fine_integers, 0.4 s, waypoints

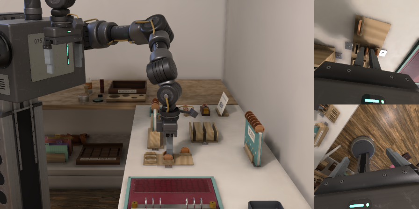R 353 -160 342, 0 0 -100, 0 -100 0, 110. L 595 65 31, 0 0 -100, 53 -85 0, 16. Camera 1223 -1036 570, -50 82 -28, 85 52 0
35257,-16041,34242,-31408,24,-12,11000,59455,6537,3141,30210,8593,45,1616

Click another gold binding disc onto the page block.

35242,-16088,34237,-31407,14,-11,11000,59508,6513,3248,30244,8588,59,16
